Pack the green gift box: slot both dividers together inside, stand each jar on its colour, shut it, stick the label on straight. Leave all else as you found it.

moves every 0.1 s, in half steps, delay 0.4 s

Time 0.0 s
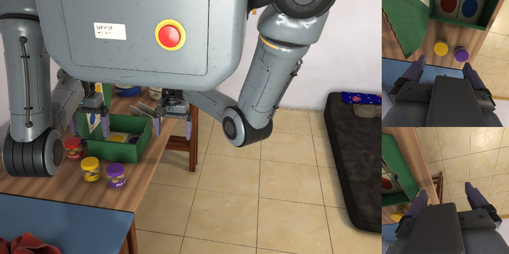C532 R484666511500600500598500481094e531606434 L421650490500600500598500482094e422603400

hold
R500494500 L500494500
R500480500e500482500 L500480500e500482500
R500464500e500464500 L500464500e500464500
R499454502e500456500 L500454500e500456500
R500452500e500458500 L500452500e499458502
R501456498e500458500 L500456500e499460502
R500466500e500460500 L500464500e500460500
R500478500e500464500 L500478500e501464498
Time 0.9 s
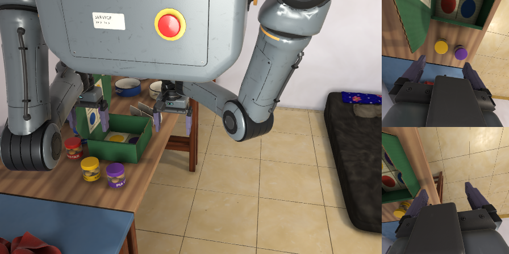C532 R484660511500600500598500481094e531602433 L421644490500600500598500482094e422599400

hold
hold
hold
hold
hold
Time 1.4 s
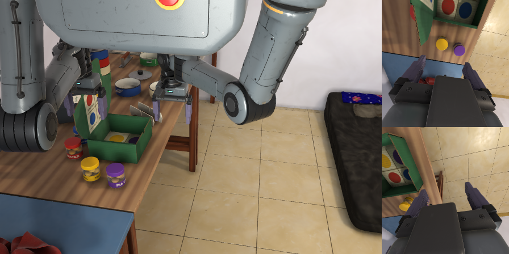C532 R484651511500600500598500481094e531591433 L421634490500600500598500482094e421588400

R515498502507500499500 L520500502503502499500
R535496503514498499500 L544498504508504498500
R562494505523496497500 L571500508514506496500
R577490509530496496500 L592500512519506495500
R587490508531496494500 L603498512522508494500
R588494503528496495500 L606498511520510493500
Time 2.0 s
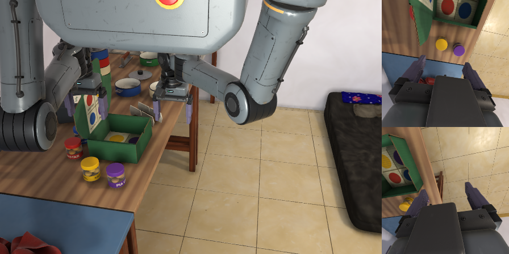C532 R485651511500600502598500481094e532591433 L422635490500600501598500481094e421587399

R587500500524496498500 L605498513520508493500
R591506498520496497500e593484465 L608498512521508491500
R589512492517498498500e584480464 L605504513521510491500
R588514490514498499500 L607512514520508493500
R587514487513498498500 L600524517517506494500
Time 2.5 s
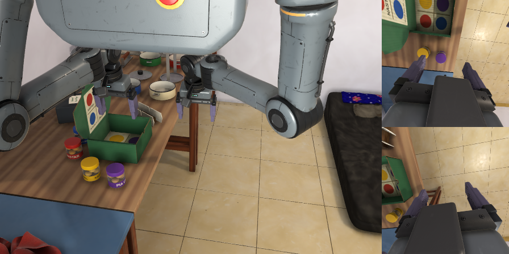C532 R508648512504595530599500486094e561592421 L450634493506598519596500474094e398587408

R588514490513498498500 L591536521515506494500
R586516489511500497500 L590546520512506495500
R578514488510500499500 L581548520509506496500
R558510491509498500500e539474479 L559538517506504497500
R538508494505498498500 L540526511505502498500
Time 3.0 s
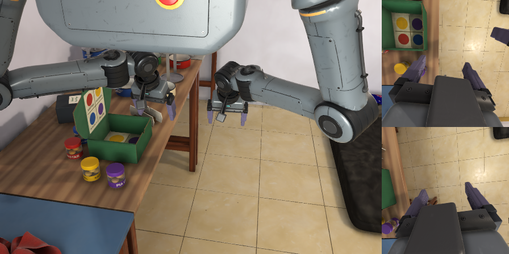C532 R530651510505590543599501488094e578587413 L475637497512593535595500468094e385586442

R517504498 L519512506503502499500
hold
R500500500 L498500499
hold
hold
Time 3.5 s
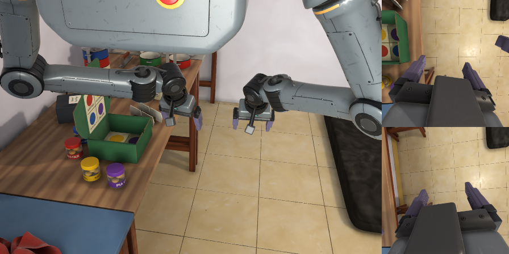C532 R549655508506586551599500489094e590580406 L495649501516589543593501464094e399587459

B502498505
B506494513
B510490521
B513486530
B517483538
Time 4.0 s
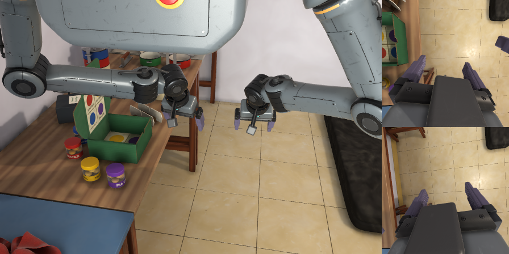C532 R550655508506586551599500489094e590580406 L495649502516589542593500463094e399587459

B521479546
B524476553
B528473560
B530471565
B532470570
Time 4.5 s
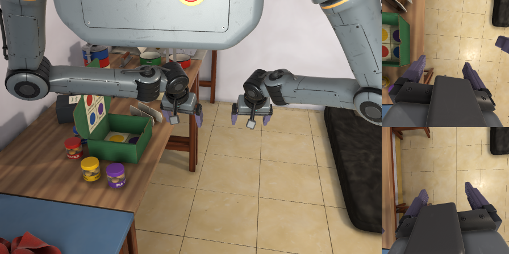C532 R547655520500586551600500500094e600580427 L493649508512589544597500474094e403587455

B534468574
R498500499 B536466577
B537466578
B538466579
B538465580
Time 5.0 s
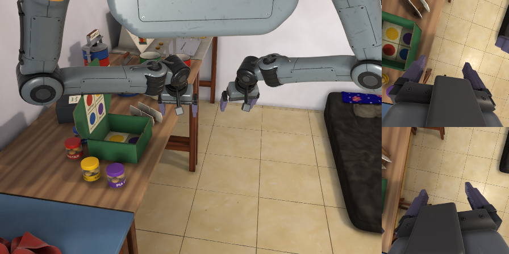C532 R538655545489586550598500522094e609580461 L488649521502589545600500496094e411587449

B537465579
B536467577
B534468574
B532470570
B530472565
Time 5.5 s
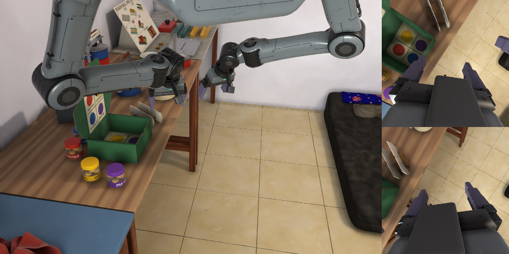C532 R513655577473586543585500553094e608580527 L474649538487589543596500529094e427587444

B528474560
B524476553
B521479546
B517482539
B513486530
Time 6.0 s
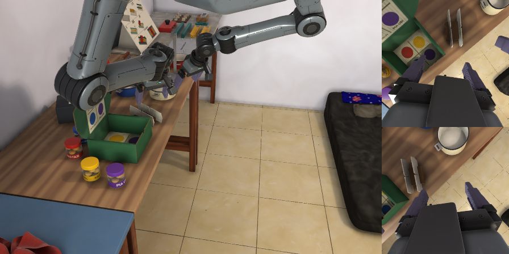C532 R489655594463586535569500572094e595580564 L461649547477589539586500552094e437587444

B510490521
B506494513
hold
hold
hold
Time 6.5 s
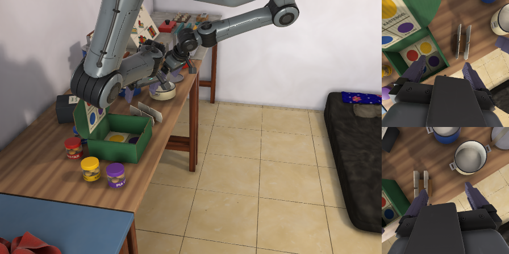C532 R470655603458586528555500583094e579580593 L451649551470589534575500566094e445587446

hold
L501502503500500500460
L508512514503498504460
L516526529508496507460
L523544549514494512500
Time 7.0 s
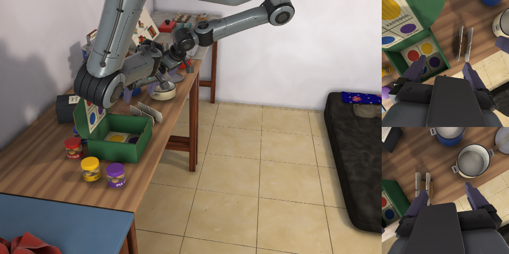C532 R469655603457586527554500584094e578580594 L450649551469589533574500567094e445587446

L527560559516492513460
L524572555514494512460
L521578541510496510464
L513566526506498506500
L508546514503500502500
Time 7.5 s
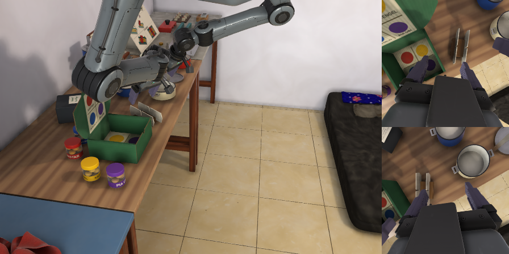C532 R468655603457586528554500584094e578580594 L454656559462584538572500570067e444587461

L503522506502500501500
L502508501
hold
hold
hold
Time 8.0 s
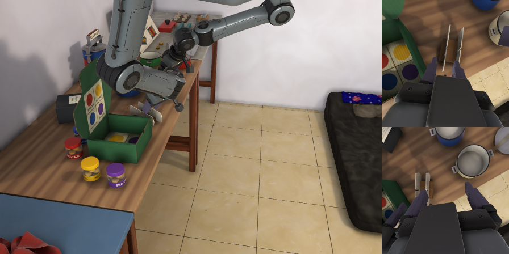C532 R469655603457586528554500584094e578580594 L457672568456579543570500572033e453589471

hold
L496508503
L492518507
L488526509
L487528511
L489524512
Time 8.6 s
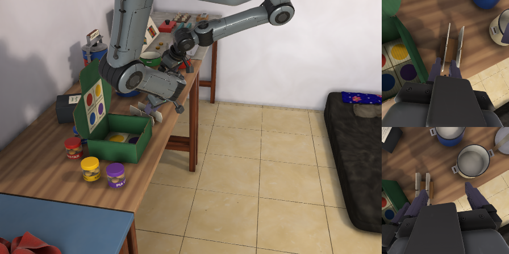C532 R469655603457586528554500584094e578580594 L458673568455578543570500572024e454590471

L490520510500500500476
L494512506
hold
hold
hold
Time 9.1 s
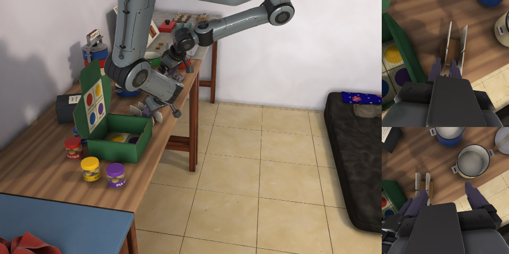C532 R469655603457586528554500584094e578580594 L455680571455578543569500572024e458590475

hold
L500496500
R501500498 L500478500e481496494
L499460497502500497500
L495446488509500484500
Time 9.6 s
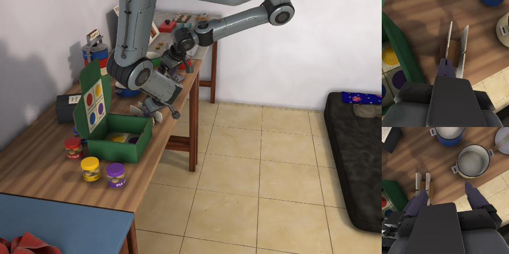C532 R468655603457586528554500584094e578580594 L454681571455578543569500572002e459590476

L495440476517502473500
L492442468524502465500
L492448466527502460500e467488390
L493450467528504458500e470482398
L495450468528504458500e473476409
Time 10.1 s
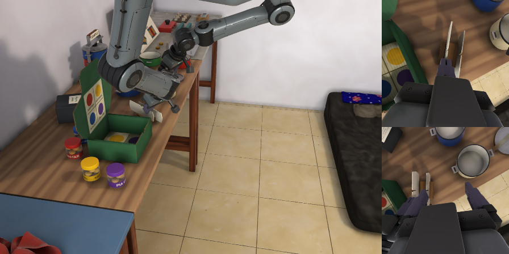C532 R469655603457586528554500584094e578580594 L454672570462580547569491572001e450589464

L499450469528504458500
L500450470529504457500
L503448474527504456500
L505444478526506457500
R500500500 L507444483528504458500
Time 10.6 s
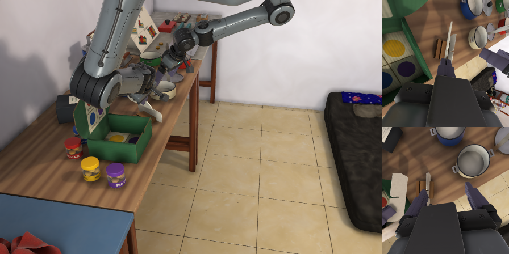C532 R469655603457586527554500584094e578580594 L452658561490575565561453564001e444586442

L508442486528504458500
L513440489528504458500
R499502497500500500460 L515440490528504458500
R498508483498504499460 L513440489528504458500
R494518462499508497460 L510440490528504458500e504496489
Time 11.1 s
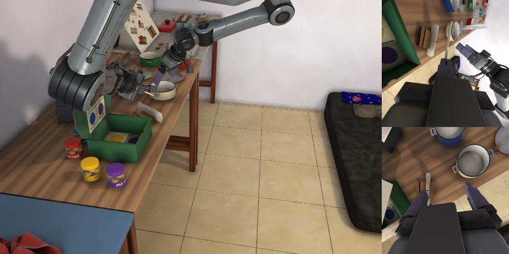C532 R469655603457586528554500584094e578580594 L453643554519554582537418545001e439578426

R490530435497514496500 L510438490528504458500e507500492
R487540417497520496500 L510438490528502458500
R487552413497518496460 L511440488525502459500
R487556424499516497460 L509442489526504462500
R490550449499512497470 L507454492521502471500
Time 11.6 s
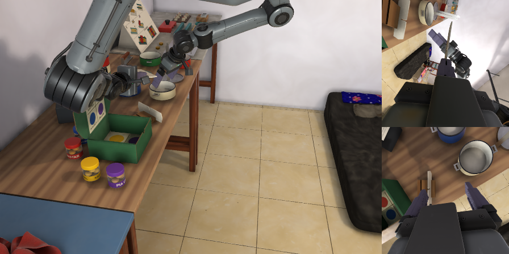C532 R468658597460587529558500582087e575583591 L457624551538515591497402518001e440576420

R492538468498506499500 L503470495513502480500
R497520485 L504486497506502490500
L500496500502500497500
hold
hold
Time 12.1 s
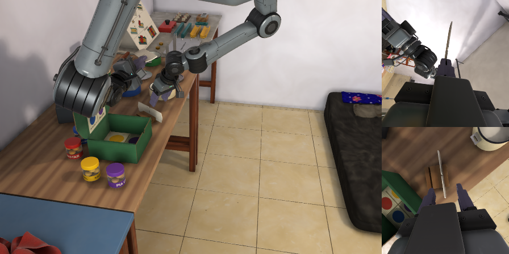C532 R465670578466588532569500573052e563589583 L459611548540483590466406498001e445578420

hold
hold
R497512505
R492522510500502500500
R487528511
R487530511
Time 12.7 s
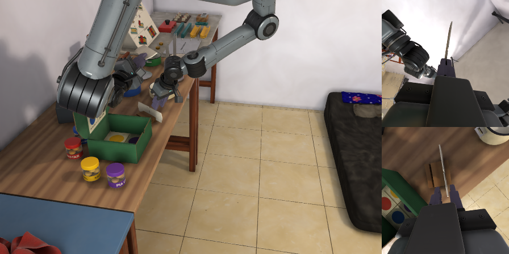C532 R464673576466589532569500572024e562590581 L459609548540479589461408495001e446579420

R490526510
R493522508500500500476
R496512503
hold
hold
